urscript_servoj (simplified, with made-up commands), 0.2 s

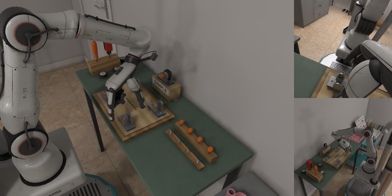R joints -8 13 102 -59 133 146, 425 -32 100, -2 -32 -95, -100 0 2, 83, tips 21 -6 177, 22 135 179, 9 62 105, -14 57 93, -31 55 84. Torso joints 356. Base. Camera 185 -621 665, 39 68 -62, 85 -52 -3
servoj([-0.1344, 0.2337, 1.7845, -1.0222, 2.3135, 2.5518])
rq_move(100)
set_thumb([0.021, -0.006, 0.177])
set_index([0.022, 0.135, 0.179])
set_middle([0.009, 0.062, 0.105])
set_ring([-0.014, 0.057, 0.093])
set_little([-0.031, 0.055, 0.084])
set_torso([0.356])
set_base([0.000, 0.000, 0.0000])

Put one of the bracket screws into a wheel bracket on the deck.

servoj([-0.1218, 0.2464, 1.7593, -1.0714, 2.3472, 2.4523])
rq_move(125)
set_thumb([0.021, 0.007, 0.177])
set_index([0.022, 0.128, 0.178])
set_little([-0.030, 0.055, 0.084])
